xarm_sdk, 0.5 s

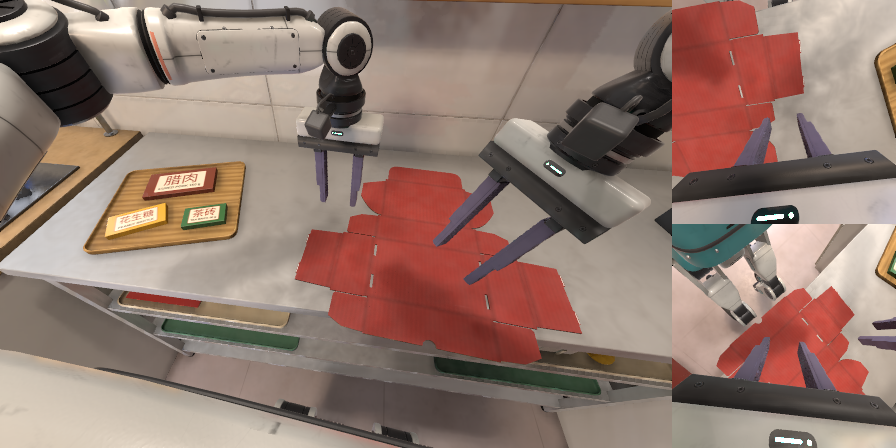R 366 -113 136, -12 31 -94, 77 63 11, 52. L 509 84 77, 0 1 -100, 1 100 1, 48. Base. Head 12 50. Camera 146 15 431, 63 13 -77, 20 -98 0
right.set_servo_cartesian([366.2, -113.4, 136.3, 173.5, -18.1, 131.1])
right.set_gripper_position(348)
left.set_servo_cartesian([508.7, 83.6, 77.4, 179.6, -0.2, 179.6])
left.set_gripper_position(322)
base.move(0.0, 0.0, 0.0)
head.move(11.5, 50.0)

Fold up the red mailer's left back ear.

right.set_servo_cartesian([393.0, -78.1, 61.2, 180.1, -31.7, 89.8])
left.set_servo_cartesian([506.9, 79.4, 40.9, 180.2, -0.1, 179.8])
left.set_gripper_position(0)
base.move(-0.1, 0.0, 0.0)
